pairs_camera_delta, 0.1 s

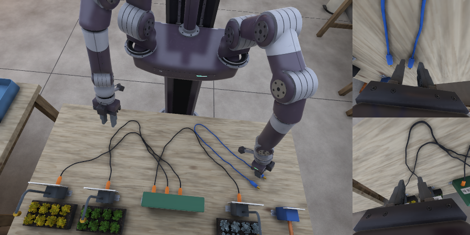R -291 19 802, -15 72 68, 95 29 -10, 34. L 391 251 855, 26 66 71, 67 -65 36, 34. Base. Camera 891, 4 -45 -89

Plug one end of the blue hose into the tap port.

R: position x=+0 y=+0 z=+0 | L: position x=+2 y=+10 z=+12 rotation rx=-0.4 ry=-0.5 rz=-0.9 | base forward=+0 left=+0 turn_left=+0.0
